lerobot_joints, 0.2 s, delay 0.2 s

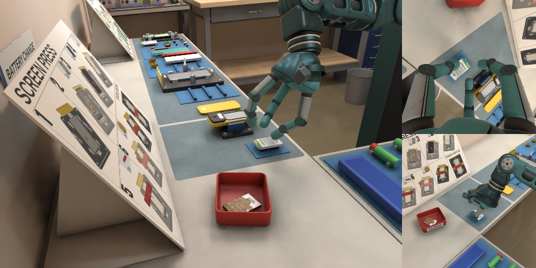R joints 12 2 100 32 -89 63, 484 -42 59, 47 -19 -86, 8 -96 25, 42, tips 0 -29 152, 25 14 152, -26 15 152. Torso joints 813. Camera 911 349 364, -49 -72 -49, -81 59 -5
{"j1.pos": 12.5, "j2.pos": 1.8, "j3.pos": 100.0, "j4.pos": 32.1, "j5.pos": -88.7, "j6.pos": 62.7, "grip.pos": 28, "thumb_x.pos": 0.0, "thumb_y.pos": -29.3, "thumb_z.pos": 152.4, "index_x.pos": 24.8, "index_y.pos": 14.3, "index_z.pos": 152.5, "middle_x.pos": -25.6, "middle_y.pos": 14.8, "middle_z.pos": 152.2, "t1.pos": 812.6}

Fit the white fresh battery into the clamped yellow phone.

{"j1.pos": 12.5, "j2.pos": 1.7, "j3.pos": 95.4, "j4.pos": 32.3, "j5.pos": -84.8, "j6.pos": 60.3, "grip.pos": 30, "thumb_x.pos": 0.0, "thumb_y.pos": -30.2, "thumb_z.pos": 152.4, "index_x.pos": 26.4, "index_y.pos": 15.1, "index_z.pos": 152.4, "middle_x.pos": -26.5, "middle_y.pos": 14.7, "middle_z.pos": 152.2, "t1.pos": 812.6}
